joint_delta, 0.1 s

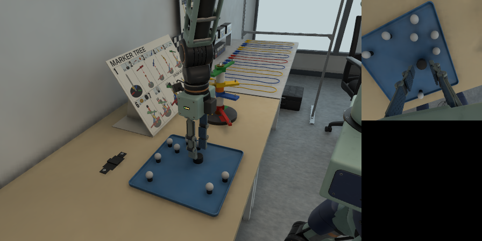R joints -36 43 -33 123 50 29 -39, 422 49 57, 0 0 -100, 4 -100 0, 43. Torso joints 414. Base. Camera 97 516 491, 54 -66 -51, -79 -61 -5

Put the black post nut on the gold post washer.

R518515522496517483484500 B500500500
